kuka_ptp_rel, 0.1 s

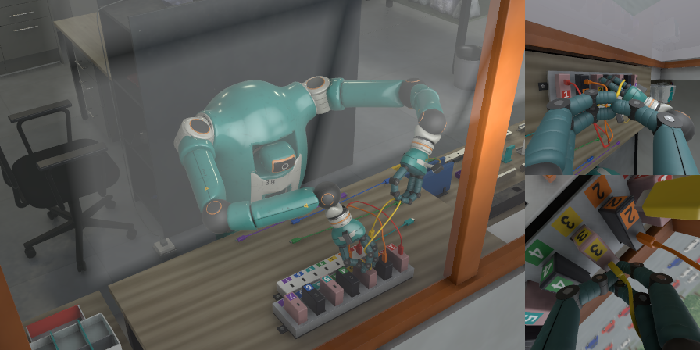R joints 80 36 -49 85 57 -79 6, 622 -32 100, 46 24 -85, 48 74 47, 0, tips 0 -1 139, 12 13 147, -12 -10 140. L joints 101 60 -68 78 -59 62 -51, 603 82 258, 24 -66 -71, -6 -74 67, 0, tips 0 7 129, 12 -3 131, -12 -3 130. Torso joints 468. Base. Camera 1536 -899 1233, -71 43 -55, 54 84 -4

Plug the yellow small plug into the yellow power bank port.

R: PTP_REL {A1 0.18, A2 0.03, A3 0.11, A4 0.08, A5 0.12, A6 -0.24, A7 0.05}
R: SET_thumb({thumb_x 0.0, thumb_y -9.7, thumb_z 8.0})
R: SET_index({index_x 0.0, index_y 8.5, index_z 5.9})
R: SET_middle({middle_x 0.0, middle_y 10.6, middle_z 6.9})
L: PTP_REL {A1 -0.01, A2 0.02, A3 -0.01, A4 0.07, A5 -0.01, A6 -0.03, A7 0.04}
